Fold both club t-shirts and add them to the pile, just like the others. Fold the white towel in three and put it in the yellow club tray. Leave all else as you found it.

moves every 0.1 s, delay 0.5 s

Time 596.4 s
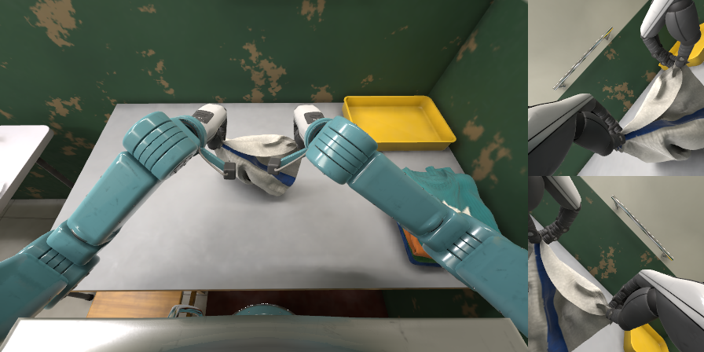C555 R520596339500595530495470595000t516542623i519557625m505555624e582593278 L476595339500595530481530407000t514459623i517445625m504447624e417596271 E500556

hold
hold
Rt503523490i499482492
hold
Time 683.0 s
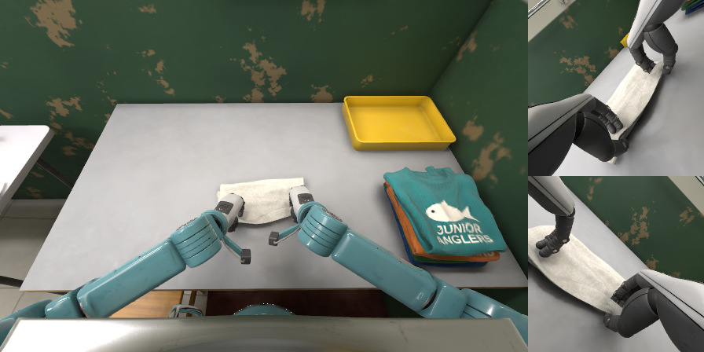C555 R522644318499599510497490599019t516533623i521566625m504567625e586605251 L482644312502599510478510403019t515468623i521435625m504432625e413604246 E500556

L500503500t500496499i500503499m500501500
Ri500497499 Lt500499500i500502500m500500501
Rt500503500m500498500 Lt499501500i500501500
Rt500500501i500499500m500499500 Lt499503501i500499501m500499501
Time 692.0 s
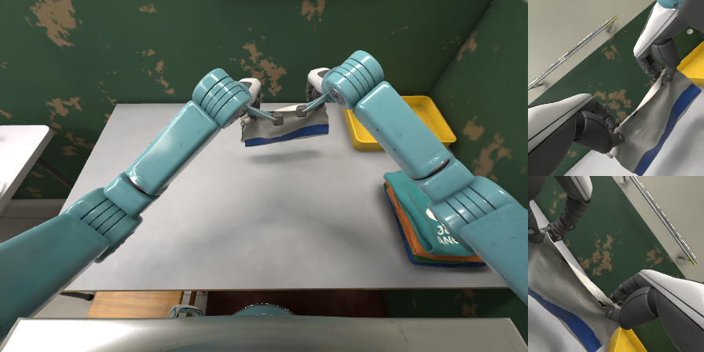C555 R534598372511596525482477596000t517543623i525556625m503555625e582582289 L496597363511596525493526404000t513457623i517444625m504445624e435588286 E500556

R506493518503499499500 L506494517502499498500
R506494518502499498500 L506494517503499498500
R506494519502499498500 L506494517503498498500
R505494519502498498500 L506494517502498498500
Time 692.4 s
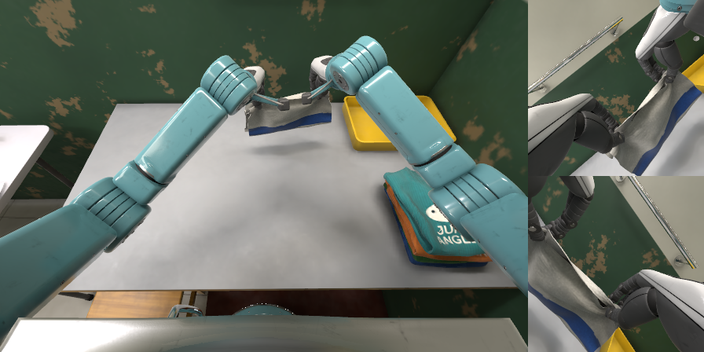C555 R537595380513595527480476595000t517543623i525556625m503555625e581578292 L498595370513595527495528404000t513457623i517444625m504445624e439585290 E500556

R506495518502498498500 L506495517502499498500e507487508
R506495518502499499500 L507495517502499498500e504485510
R506495517502499499500 L506495516502499498500e502483510
R505495516502499498500 L505495515502499499500e502483510
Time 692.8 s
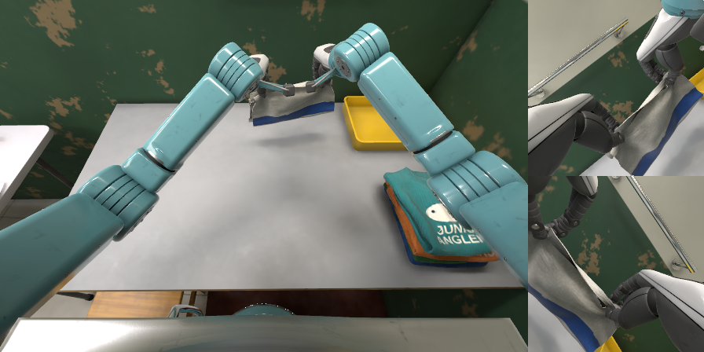C555 R539592388515594530478473594000t517543623i525556625m503555625e579574295 L501592378515594530497531405000t513457623i517444625m504445624e443581293 E500556

R505496514502499499500 L505495513502499499500e502485508
R504497512502499499500 L504497511e503489506
R503497510 L503497509501500499500e503490504
R502498508501500499500 L503497507501499499500e502491503
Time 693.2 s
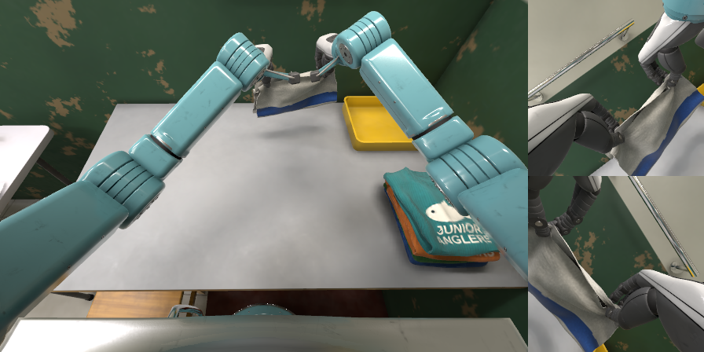C555 R542590397516593533475472593000t517543623i525556625m503555625e577569298 L504589385516593533500534406000t513457623i517444625m504445624e447575296 E500556

R501498505 L502498504501499499500e500493503
R501499503 L501500503e498495503
hold
hold
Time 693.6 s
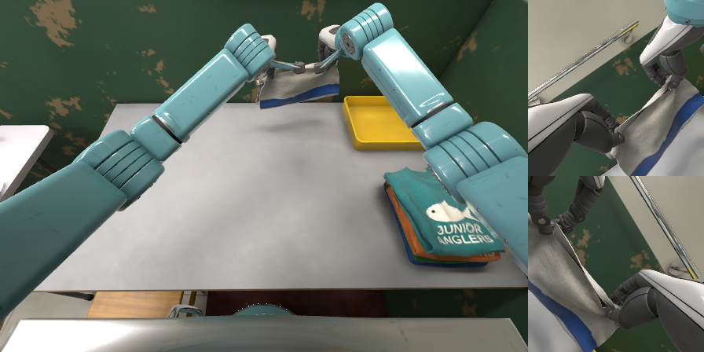C555 R544588403517592535473470591000t517543623i525556625m503555625e575565301 L506588391517592536502536407000t513457623i517444625m504445624e448569300 E500556

hold
hold
R501501500
hold
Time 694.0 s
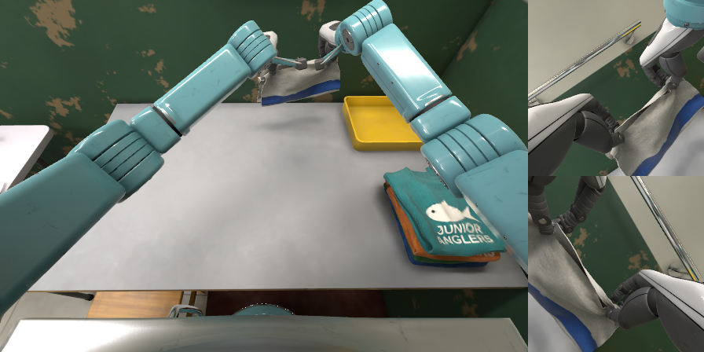C556 R544587406518591536473469591000t517543623i525556625m503555625e573563302 L507587394518591537503537407000t513457623i517444625m504445624e448565301 E500556

hold
hold
hold
hold
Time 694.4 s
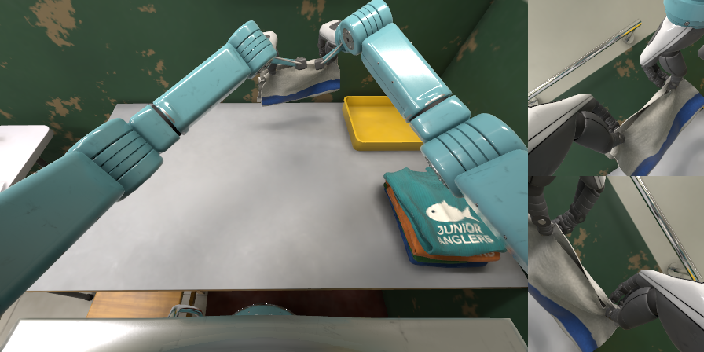C555 R544587406518591536473469591000t517543623i525556625m503555625e573563302 L507587394518591537503537407000t513457623i517444625m504445624e448565301 E500556

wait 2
B500497496
B502489484
B504477468
B506465452
L504500500 B506457442
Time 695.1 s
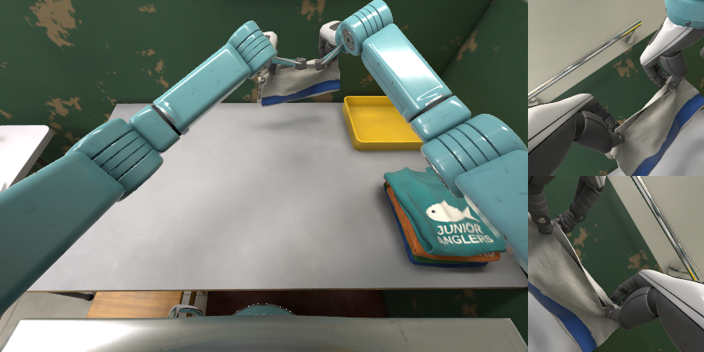C555 R545587405518591536473469591000t517543623i525556625m503555625e573564302 L507587394518591537503537407000t513457623i517444625m504445624e448565301 E500556

B506455439
B506458443
B505466452
B504476466
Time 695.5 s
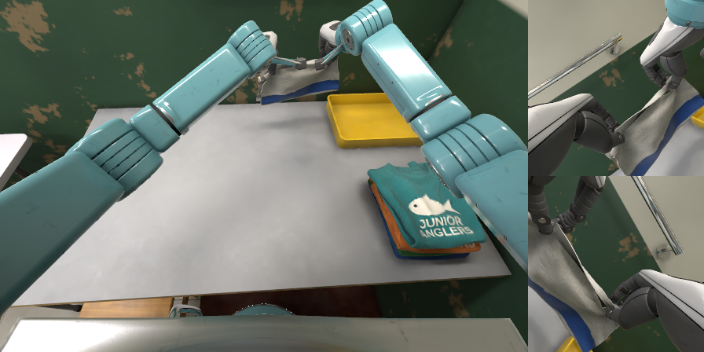C555 R545587405518591536473469591000t517543623i525556625m503555625e571564303 L507587394519591537503537407000t513457623i517444625m504445624e445565300 E500556

B502488483
hold
hold
hold
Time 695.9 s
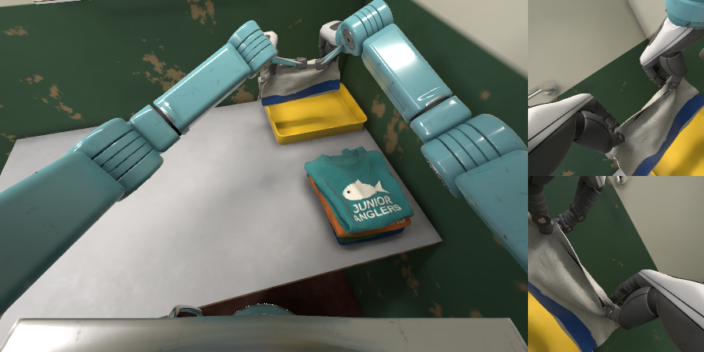C556 R545587405518591536473469591000t517543623i525556625m503555625e569564303 L507587394518591537503537407000t513457623i517444625m504445624e444565300 E500556

hold
hold
hold
hold
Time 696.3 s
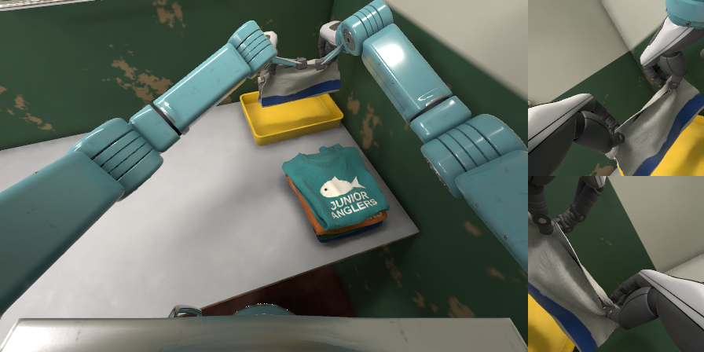C555 R545587406518591536473469591000t517543623i525556625m503555625e574564302 L507587394518591537504537407000t513457623i517444625m504445624e449565301 E500556

hold
hold
hold
hold
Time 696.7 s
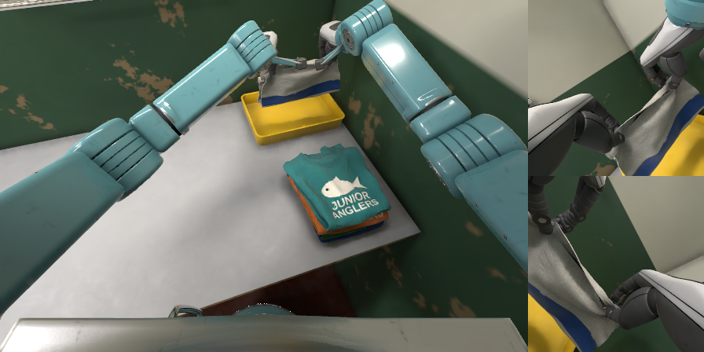C555 R545587406518591536473469591000t517543623i525556625m503555625e573564302 L507587394518591537503537407000t513457623i517444625m504445624e448565301 E500556

hold
R499500503 L499500503
R498500506501500500500 L498500506501500500500e499494503
R497500508502499500500 L497500508502500500500e499492504
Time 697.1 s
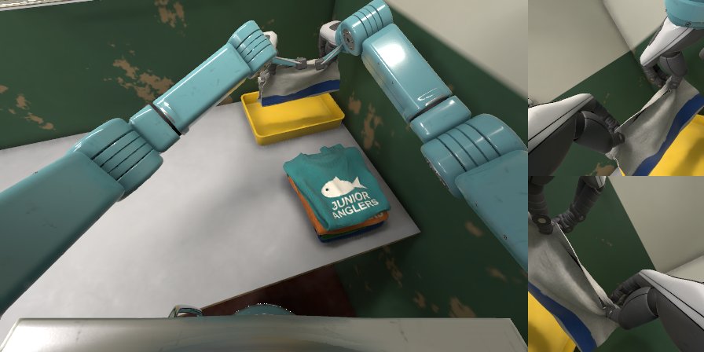C555 R545587406518591536473469591000t517543623i525556625m503555625e573564302 L507587394518591537503537407000t513457623i517444625m504445624e448565301 E500556

R496500509502499501500 L496500510502499501500e501491503
R496500511502500501500 L497500510e503491503
R497500511502500500500 L497500511501500500500e503491503
R496500511502499500500 L497500511502500500500e503492503
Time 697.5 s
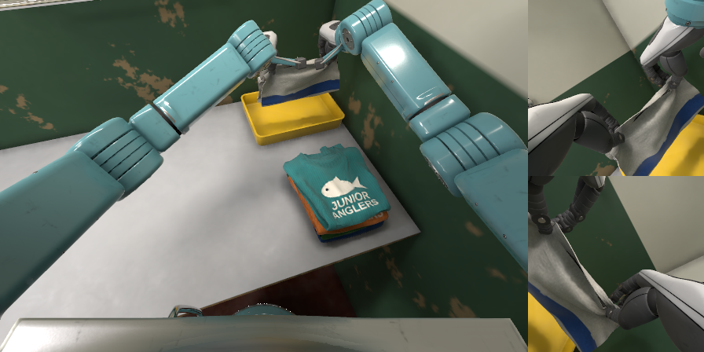C555 R544587406518591536473469591000t517543623i525556625m503555625e573563302 L506587395518591537503537407000t513457623i517444625m504445624e448565301 E500556

R496499511502499501500 L497499510502500501500e503492503
R497500509 L497500508502500501500e502493502
R498500506502500500500 L497500508e503493501
R499500503 Le503495501
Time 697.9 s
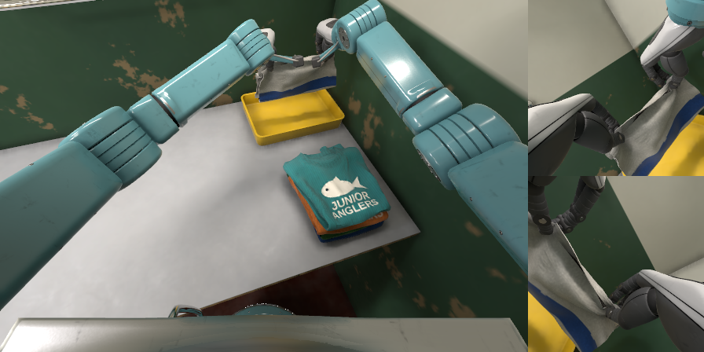C555 R543587411517591539472466590000t517543623i525556625m503555625e569561303 L505587399517591539504539408000t513457623i517444625m504445624e449561303 E500556

R500500501
hold
hold
hold
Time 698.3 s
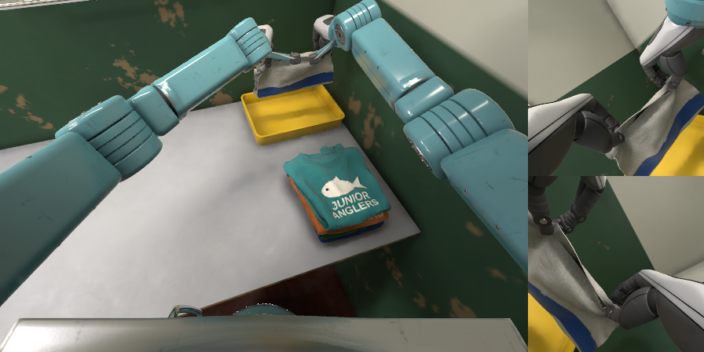C556 R541587415516590541472464589000t517543623i525556625m503555625e564557305 L504587403516590541504541409000t513457623i517444625m504445624e450558304 E500556

hold
hold
hold
hold
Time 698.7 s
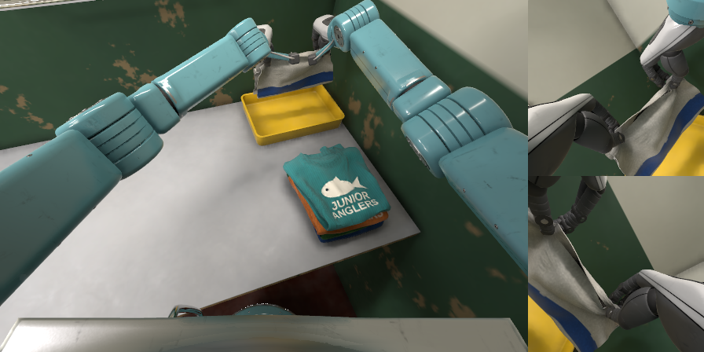C555 R541587415516589542472463589000t517543623i525556625m503555625e563556305 L503587404516590542504542409000t513457623i517444625m504445624e451557304 E500556

hold
R500499500 L500499500
Re503505502 Le497505503
Re506511503 L500498500e495509505
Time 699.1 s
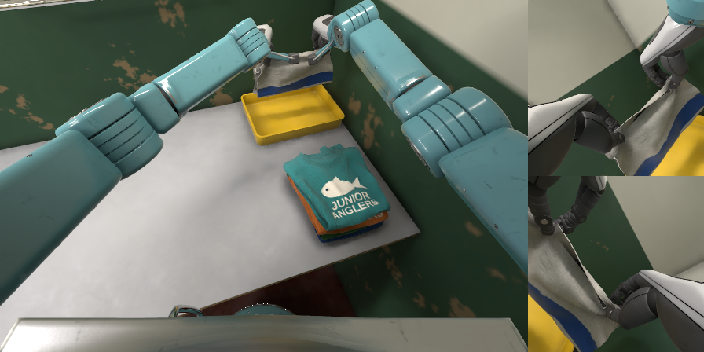C555 R541587415516589542472463589000t517543623i525556625m503555625e563556305 L503587404516590542504542409000t513457623i517444625m504445624e451557304 E500556

Re507515504 L500499501500499500500e494512506
R500498501e507516505 Le494512507
R500498500e507517506 L500499500e493514508
Re507517506 Le493515508
Re506516506 Le494514508
Re505515506 L500500500e495513507
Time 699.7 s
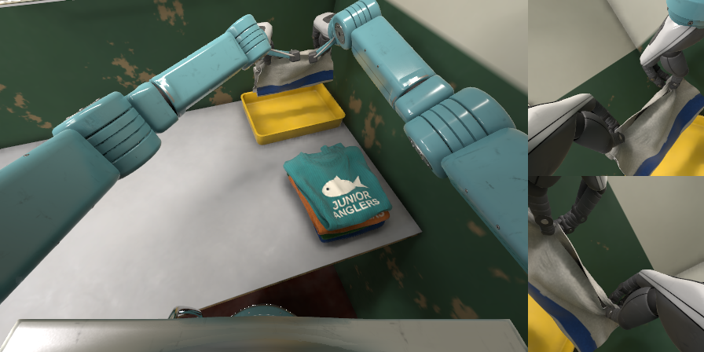C555 R541585415516589542472463589000t517543623i525556625m503555625e565556305 L503585403516590542504542409000t513457623i517444625m504445624e450556304 E500556

R500500500e504514505 Le496512507
R500501500e503511505 L500500500e497510506
R500501500e502508504 L500501500e498507504
R500501500e501504502 Le499504502
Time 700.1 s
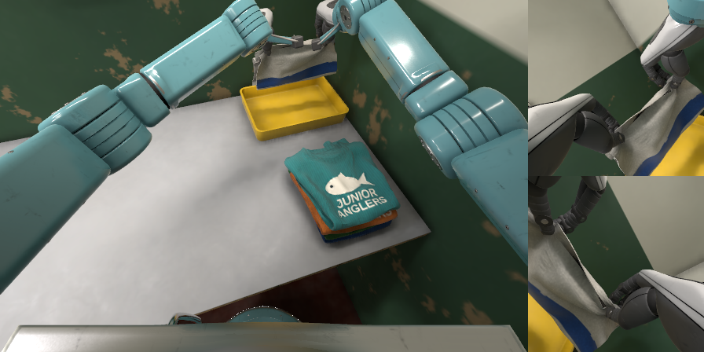C555 R541576412516589542472463589000t517543623i525556625m503555625e568555304 L503576400516589542504542409000t513457623i517444625m504445624e447554304 E500556

hold
hold
hold
hold
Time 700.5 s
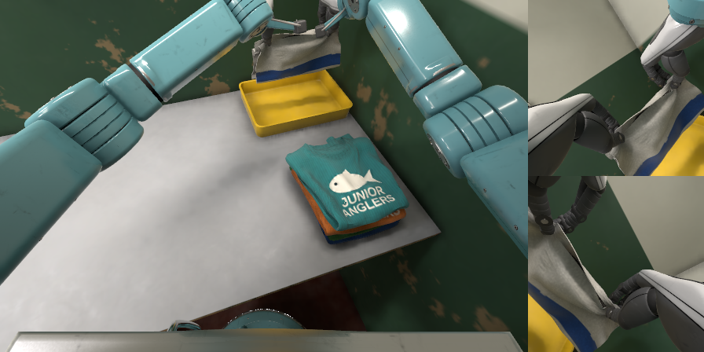C556 R541569409516589542472463589000t517543623i525556625m503555625e570554304 L503569397516589542504542409000t513457623i517444625m504445624e445552304 E500556

hold
hold
R500499499 L500499500
Re501503502 Le498502502
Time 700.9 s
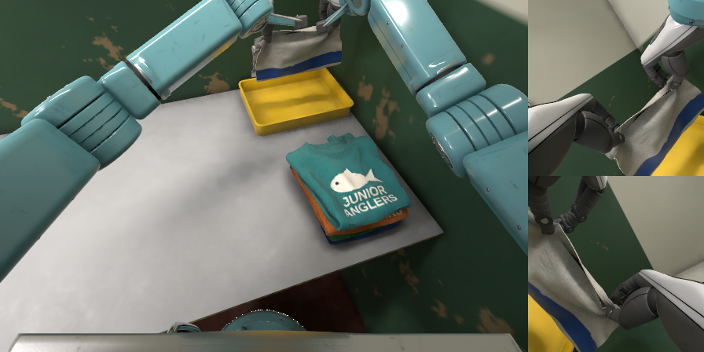C556 R541568408516589542472463589000t517543623i525556625m503555625e570554304 L503568397516589542504542409000t513457623i517444625m504445624e445552304 E500556

R500499500e502506504 Le497506504
Re502509505 L500500500e497509506
Re503511506 Le497510507
Re503512507 Le497511508
Re503513507 L500500500e497512508
Re502511507 Le498511507
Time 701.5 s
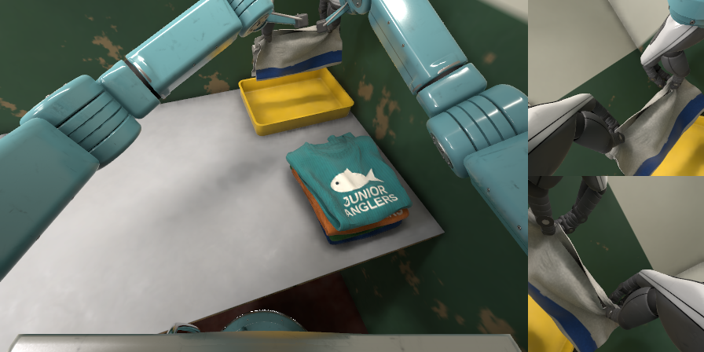C555 R541567408516589542472463589000t517543623i525556625m503555625e570553304 L503567396516589542504542409000t513457623i517444625m504445624e445551304 E500556

R500501500e502510506 L500500500e499510506
Re501507505 L500500500e499507505
Le499505503
hold
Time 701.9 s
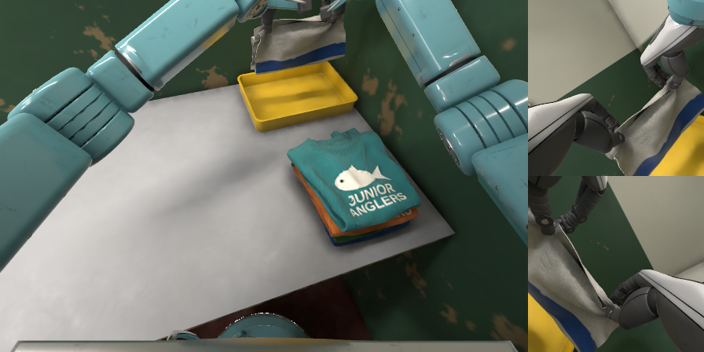C555 R541559405516589542472463589000t517543623i525556625m503555625e571551303 L503559393516589542504542409000t513457623i517444625m504445624e444548304 E500556

hold
hold
hold
hold
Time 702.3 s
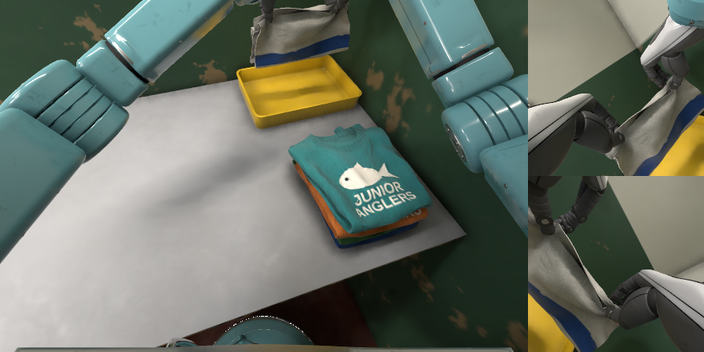C556 R541554402516589542472463589000t517543623i525556625m503555625e572550303 L503554390516589542504542409000t513457623i517444625m504445624e443546303 E500556

hold
hold
R500502501 L499501501
R499503503501499501500 L499503503501500500500
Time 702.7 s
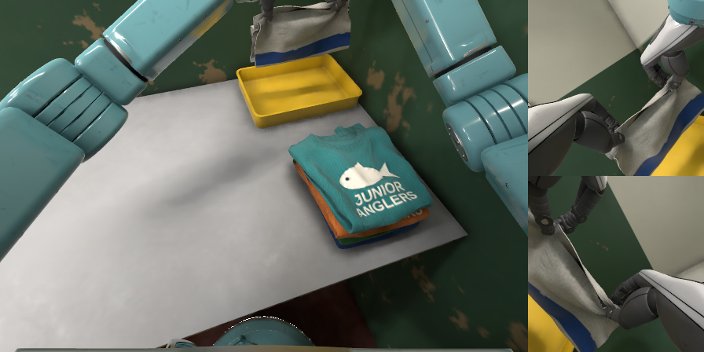C555 R541553402516589542472463589000t517543623i525556625m503555625e572550303 L503553390516589542504542409000t513457623i517444625m504445624e443546304 E500556

R498505506502499501500 L498505506503499501500
R497507509504499501500 L497507509504499502500
R497509510505498501500 L497508510505499501500
R497511511505498501500 L497508510505499501500
R497511511505498502500 L497509509505498501500
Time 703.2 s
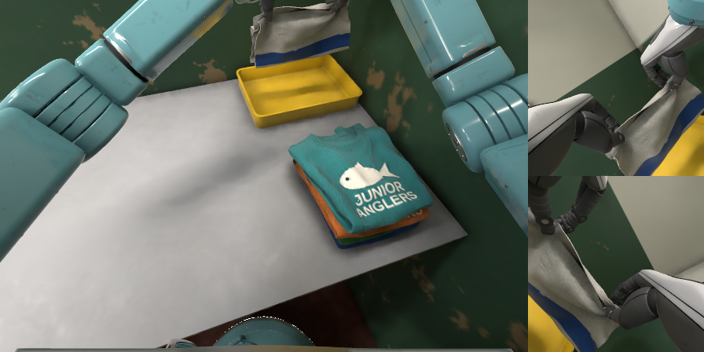C555 R541554402516589542472463589000t517543623i525556625m503555625e572550303 L503554390516589542504542409000t513457623i517444625m504445624e443546304 E500556

R497511510505499502500 L497510509505498502500
R498511509505499501500 L497510509505498502500
R497511508505498501500 L497510509505498501500
R497512508505498502500 L498510508505499501500
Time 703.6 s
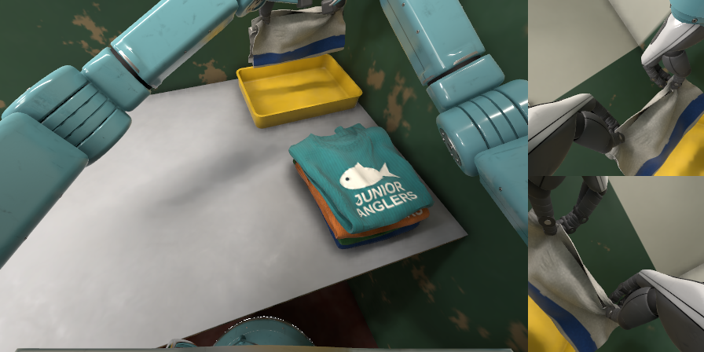C555 R540557406513587548470458586000t517543623i525556625m503555625e571551303 L502556394514587548505547412000t513457623i517444625m504445624e444548303 E500556

R498512508505498502500 L498511507506499502500
R498512508505498502500 L498511507506498502500
R498513507506498502500 L498511507506498501500
R498513506507498502500 L498512506506498502500
